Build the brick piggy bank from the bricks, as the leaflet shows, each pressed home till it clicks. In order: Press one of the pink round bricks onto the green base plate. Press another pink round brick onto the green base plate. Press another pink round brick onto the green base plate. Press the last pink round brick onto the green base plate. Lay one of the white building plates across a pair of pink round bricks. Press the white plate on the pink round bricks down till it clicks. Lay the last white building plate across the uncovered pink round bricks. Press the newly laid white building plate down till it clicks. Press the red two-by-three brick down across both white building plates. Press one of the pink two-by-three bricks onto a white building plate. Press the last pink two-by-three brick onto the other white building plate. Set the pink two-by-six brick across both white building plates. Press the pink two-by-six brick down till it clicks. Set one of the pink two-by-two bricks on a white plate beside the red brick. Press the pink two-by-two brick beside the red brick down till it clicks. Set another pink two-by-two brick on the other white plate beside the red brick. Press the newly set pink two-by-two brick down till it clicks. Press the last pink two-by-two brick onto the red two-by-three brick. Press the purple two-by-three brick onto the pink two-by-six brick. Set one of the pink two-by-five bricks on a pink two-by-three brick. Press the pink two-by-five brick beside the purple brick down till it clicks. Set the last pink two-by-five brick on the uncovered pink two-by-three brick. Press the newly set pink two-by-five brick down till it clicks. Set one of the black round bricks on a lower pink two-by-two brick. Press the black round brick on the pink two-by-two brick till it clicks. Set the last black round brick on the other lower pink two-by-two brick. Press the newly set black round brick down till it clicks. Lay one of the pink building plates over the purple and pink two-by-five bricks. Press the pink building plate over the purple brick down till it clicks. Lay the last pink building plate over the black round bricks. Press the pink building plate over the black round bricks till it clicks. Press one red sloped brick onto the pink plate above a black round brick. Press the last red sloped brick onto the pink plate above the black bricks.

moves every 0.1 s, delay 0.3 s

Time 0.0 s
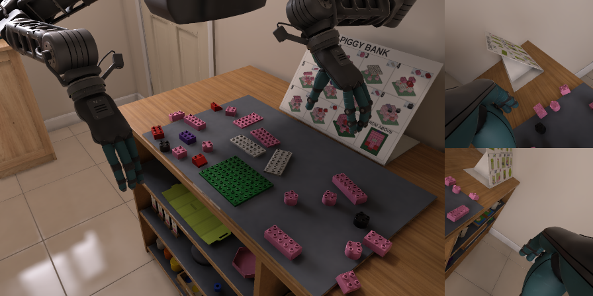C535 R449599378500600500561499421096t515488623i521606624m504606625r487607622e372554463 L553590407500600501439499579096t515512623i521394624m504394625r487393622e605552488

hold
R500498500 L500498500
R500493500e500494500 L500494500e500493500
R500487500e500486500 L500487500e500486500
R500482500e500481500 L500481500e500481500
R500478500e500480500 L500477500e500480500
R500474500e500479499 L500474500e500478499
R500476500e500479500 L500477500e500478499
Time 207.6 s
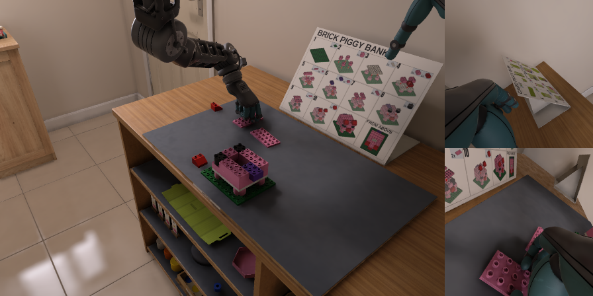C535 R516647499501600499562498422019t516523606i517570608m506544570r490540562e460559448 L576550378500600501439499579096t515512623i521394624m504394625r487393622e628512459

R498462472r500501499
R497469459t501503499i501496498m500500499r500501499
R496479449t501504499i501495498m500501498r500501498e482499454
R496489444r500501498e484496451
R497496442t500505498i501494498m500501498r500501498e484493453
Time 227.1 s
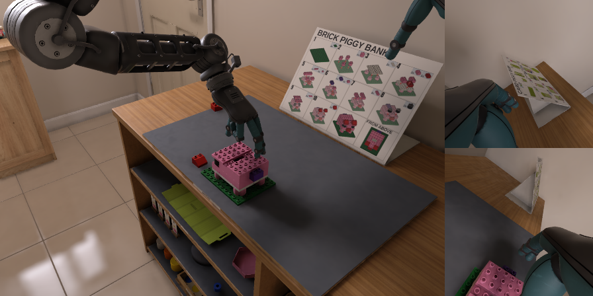C535 R509616422504600494561493421096t515488623i524605624m506606626r490540566e427540388 L576550378500600501439499579096t515512623i521394624m504394625r487393622e628512459

R489508559502503501500i500491499m500487500e508521537
R489508560502503502500i500496500e509519541
R490508560503502502500t500503498i500496500m501495500e509516542
R489509559503502502500t500504499i500499500e509514543
R488509560503502502500t500501500i500495500m500497500r500500499e509511544
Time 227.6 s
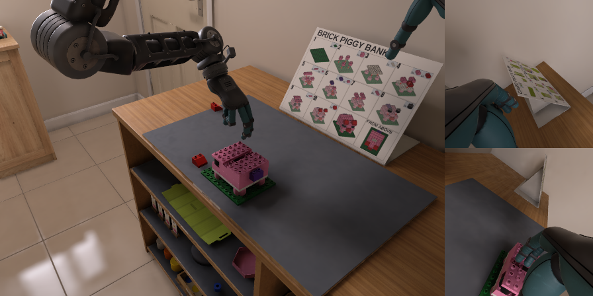C535 R503620449502600497558497418068t515504626i523586625m506587625r490540566e431551406 L576550378500600501439499579096t515512623i521394624m504394625r487393622e628512459

R489509560503503501500t500503500i500498500m500499500r500499500e510508546
R490510559502503501500t500504500m500498500r500500499e511505547
R489511559502502502500t500509500i500498500m500497500r500500498e512502547
R489511559503502502500t500501500i500499500m500499500r500500501e513499547
R489512558503502501500t500499500i500501500m500502500r500500501
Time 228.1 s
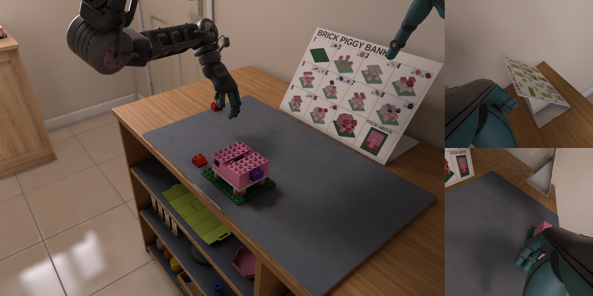C535 R497624479499600502554502416061t515506625i523583625m506583625r490540566e435556425 L576550378500600501439499579096t515512623i521394624m504394625r487393622e628512459

R490513552503502501500t500498500
R492514544503502502500
R494515532
R496514521
R497509510501501500500
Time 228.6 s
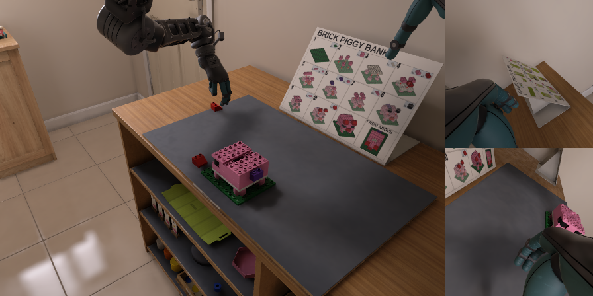C535 R491631510497600506551506414058t515510625i523583625m506583625r490540566e442554451 L576550378500600501439499579096t515512623i521394624m504394625r487393622e628512459

hold
hold
hold
R501507500t500505500i500495500m500495500
R501514501500501501500
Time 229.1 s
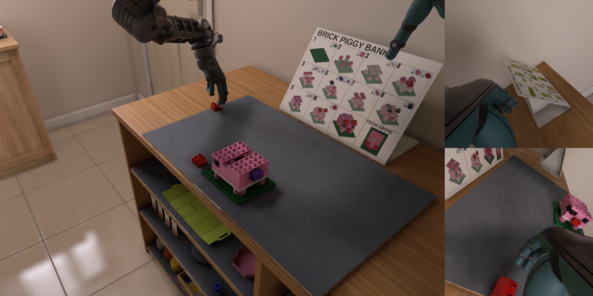C535 R489636521496600508549509413058t515510625i523583625m506584625r490540566e447552462 L576550378500600501439499579096t515512623i521394624m504394625r487393622e628512459

R501516502t500505500i500495500m500495500
R500515501t500504500i500495500m500495500
R500511500t500504500i500495500m500495500
R500506499t500504500i500495500m500495500
Rt500504500i500495500m500495500
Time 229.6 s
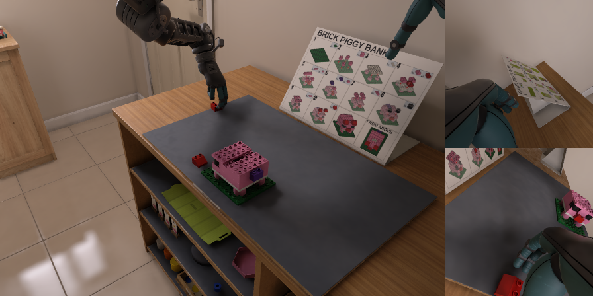C535 R489642521496600508548509413048t515515625i523578626m506578625r490540566e451551464 L576550378500600501439499579096t515512623i521394624m504394625r487393622e628512459

Rt499505500i500495500m500495500
Rt499505500i500495500m500495500
Rt500505500i500494500m500495500
Rt500505500i500494500m500495500
Rt500505499i500497499m500498499
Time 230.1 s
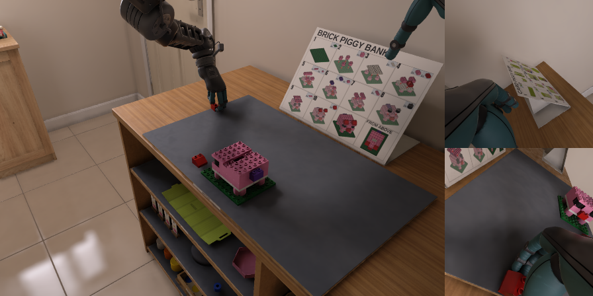C535 R489644521496600508548509413035t515521625i523570626m506571625r490540566e451551465 L576550378500600501439499579096t515512623i521394624m504394625r487393622e628512459

Rt501517496i499493498m500494498r500500498
Rt503527491i498489496m499490495r500500497
R500497501t503529490i498486496m499487495r500500497
R500492500500499500500t503529490i498484495m499485494r500500497e492498500
R500481498500493500500r500500497
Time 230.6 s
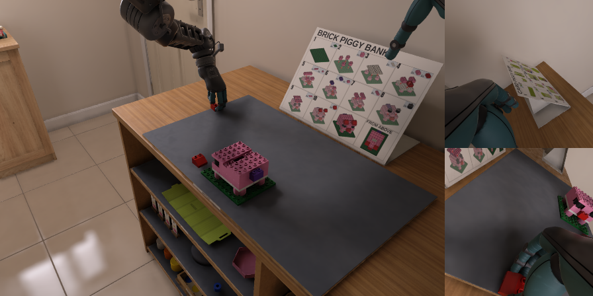C535 R489644521496600508548509413027t515525625i524566626m507567625r490540565e451551465 L576550378500600501439499579096t515512623i521394624m504394625r487393622e628512459

R501470494499486500500r500500497
R503462484499479499500r500500497
R506459472500474499500
R507466458500471500500r500501498
R510477448500470500500e486508428
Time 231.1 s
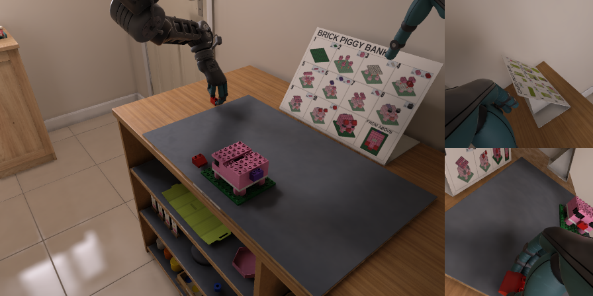C535 R490634519494600507560509421026t515526624i523566626m506567625r490540560e442553455 L576550378500600501439499579096t515512623i521394624m504394625r487393622e628512459

R512487443500470499500e494504423
R512495441499470499500r500501498e498497423
R512499441499470500500e500489425
R512500441500470500500e502482427
R512501441500470499500e503475429
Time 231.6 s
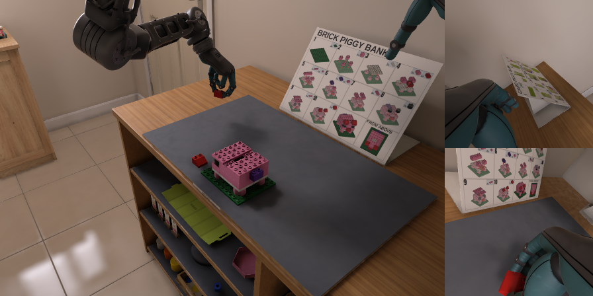C535 R495620494492600503593509463026t515526624i523566626m506567625r490541557e435555417 L576550378500600501439499579096t515512623i521394624m504394625r487393622e628512459

R511501441500470499500e506469433
R511500442500470500500e509463438
R512500443500471500500e512460444
R511501448500473500500e516462453
R509501455500477500500e518466461
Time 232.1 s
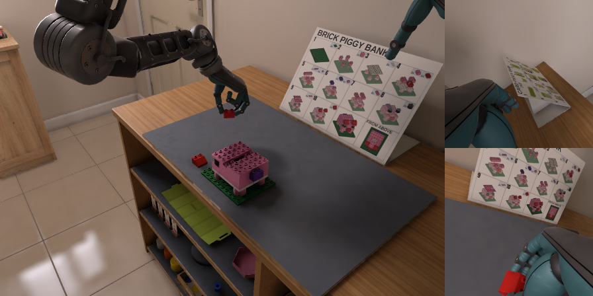C535 R501620461492600498598508520026t515526624i523566626m506567625r490542556e438540379 L576550378500600501439499579096t515512623i521394624m504394625r487393622e628512459

R507504467500483500500
R504508478500488500500
R502506490e506494494
R501502496500498501500e500499499
Re499500501
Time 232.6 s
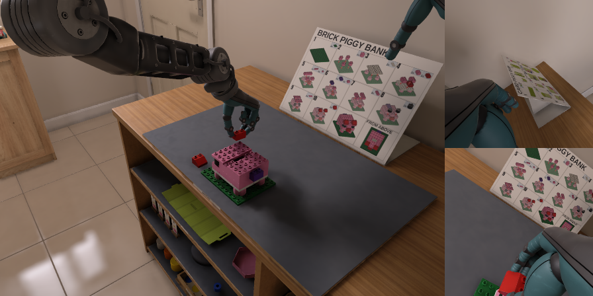C535 R507621438494600494581508558026t515526624i523566626m506567625r490542556e447525361 L576550378500600501439499579096t515512623i521394624m504394625r487393622e628512459

hold
hold
R500502500501501500500
R501504500502501500500
hold
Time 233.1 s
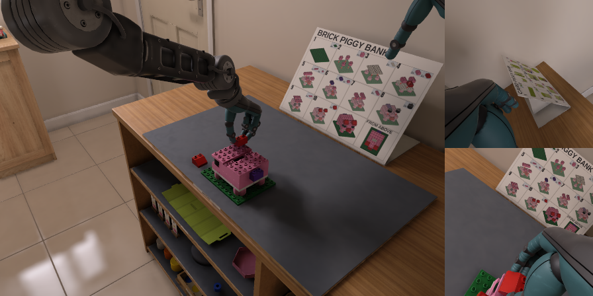C535 R507622436493600494579509561026t515526624i523566626m506567625r490542556e447524361 L576550378500600501439499579096t515512623i521394624m504394625r487393622e628512459

hold
hold
R501502500501500500500
R501505500
R500506500
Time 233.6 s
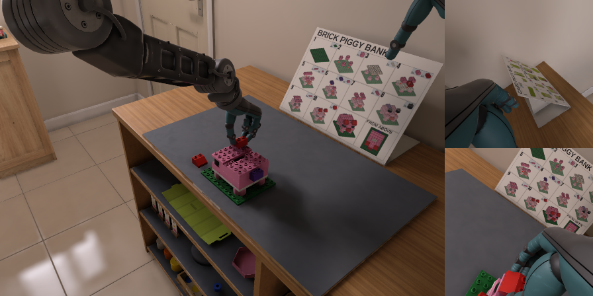C535 R507623436493600496579508560026t515526624i523566626m506567625r490542556e447525361 L576550378500600501439499579096t515512623i521394624m504394625r487393622e628512459

R500506500
R500507500
R500508500
Rt502529490m500487495r500501500
hold
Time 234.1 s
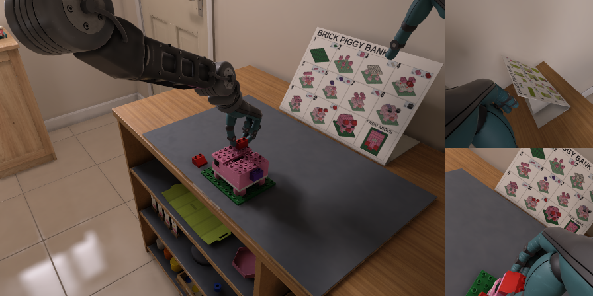C535 R507625436493600497579507560026t515525624i523566625m506566625r490542556e447525361 L576550378500600501439499579096t515512623i521394624m504394625r487393622e628512459

hold
R499503500t501515496i499493498m499494498
R499500500t499500500i499500500m499500500r500499500
R499500500t500498500i500502500m500502500
R499499499t500496500i500504500m500504500
R499496499t500491500i500511500m500510500r500499502
R498492500t501486500i500517500m500516500r500499505
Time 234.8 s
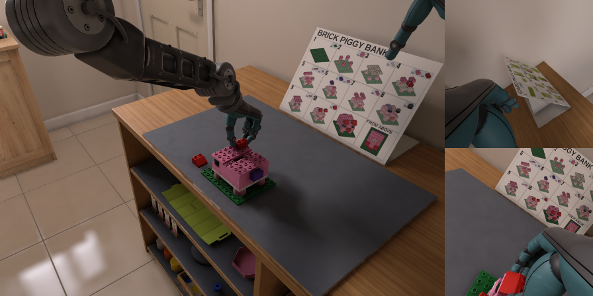C535 R507625436493600497579507560027t514524624i523566625m506567625r490543556e447526361 L576550378500600501439499579096t515512623i521394624m504394625r487393622e628512459

R493485502t501490500i501512500m500512500r500499507
R484479504
R468483507499499500500t500499500r500499505e464487508
R454494510e452488517
R449509512t500501500e454492522
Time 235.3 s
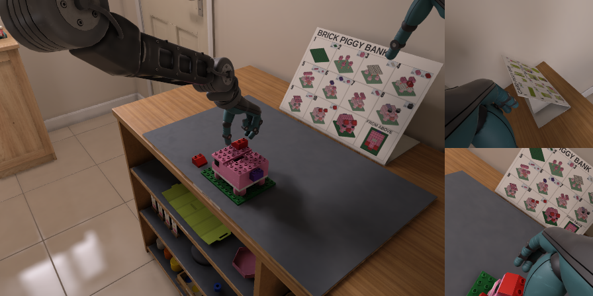C535 R505620436494600497579507560058t515510624i523583626m506583625r490541562e442522361 L576550378500600501439499579096t515512623i521394624m504394625r487393622e628512459

R454521511499499500500r500500501
R469532508
R484538504
R495534501
R498526501500499500500
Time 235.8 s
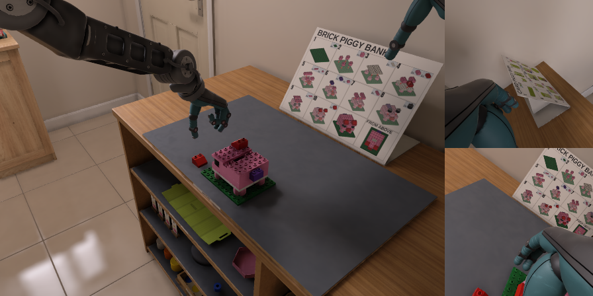C535 R483621441493600495578508561058t515510624i524584626m506584625r490540566e424519369 L576550378500600501439499579096t515512623i521394624m504394625r487393622e628512459

R500514500
hold
R500500500
hold
R500501500t500505500i500495500m500495500
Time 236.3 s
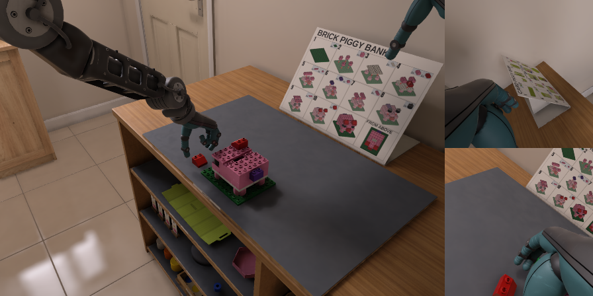C535 R479636442493600495578508562058t515510624i524584626m506584625r490540566e426526374 L576550378500600501439499579096t515512623i521394624m504394625r487393622e628512459

R500506500
R500512500t500505500i500495500m500495500
R501515500t500504500i500495500m500495500
R500514500t500504500i500495500m500495500
R500509501t500504500i500495500m500496500
R500505500t500504500i500494500m500496500
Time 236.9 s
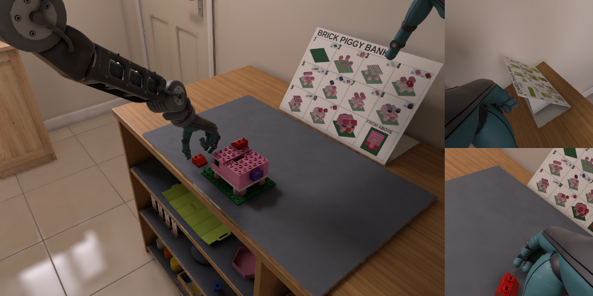C535 R479640442493600495578508563048t515515624i524578626m506578625r490540566e427529375 L576550378500600501439499579096t515512623i521394624m504394625r487393622e628512459

Rt500504500i500494500m500496500
R500501500t500504500i500494500m500496500
Rt500504500i500494500m500496500
Rt500505500i500494500m500496500
Rt499500500i500499500m500496501
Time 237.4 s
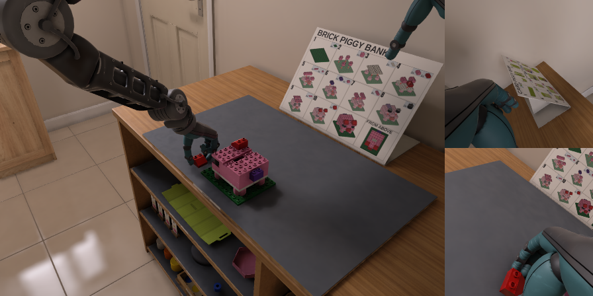C535 R479644442493600495578508562033t515521625i524569626m506571625r490540566e427530376 L576550378500600501439499579096t515512623i521394624m504394625r487393622e628512459

Rm500496500
Rt500508498i499494498m500498499
Rt502521495i498489497m500494497r500501498
R499497500t503530490i498485495m500490495r500500497
R500493500500502500500t503530490i498484495m500488495r500500497
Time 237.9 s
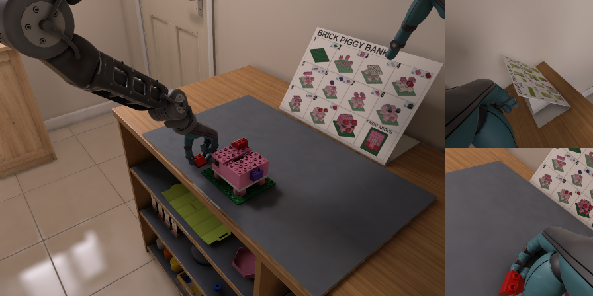C535 R479644442493600495578508562030t515521625i524566626m506566626r490540566e427531376 L576550378500600501439499579096t515512623i521394624m504394625r487393622e628512459

R500489500500511500500m499488495r500500497
R500487499500522500500i497483495r500500497e476492517
R500486499499528501500t504528491r500500497
R502487499499530500500r500500497
R501487499500531500500
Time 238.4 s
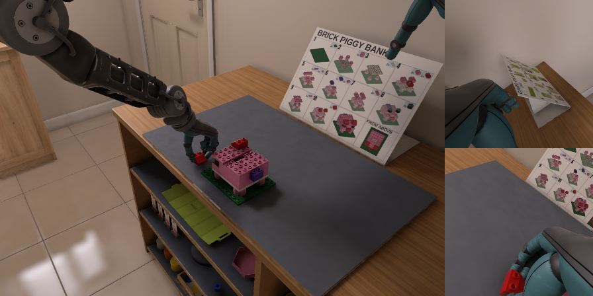C535 R479640442493600496584508553026t515525624i524565626m506567625r490540562e421528379 L576550378500600501439499579096t515512623i521394624m504394625r487393622e628512459

R500487499500531500500i498483494r500501498
R501487498499530500500
R502487498500530500500e493502512
R502487498500530500500r500501498e496504511
R502488497499530500500e496505513
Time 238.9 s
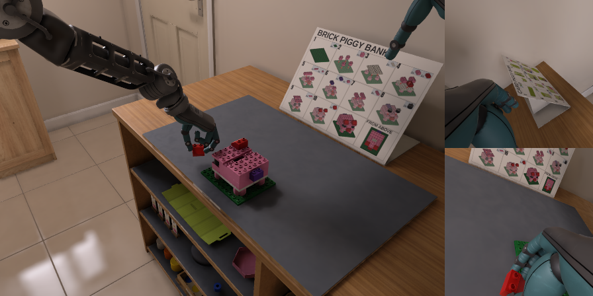C535 R479633442491600500600509499026t515525624i524565626m506566625r490541558e411526389 L576550378500600501439499579096t515512623i521394624m504394625r487393622e628512459

R502488498499530500500e497506515
R502488497500530500500e498507515
R503488496500530500500e499508515
R504489495500530501500
R505491495500530501500
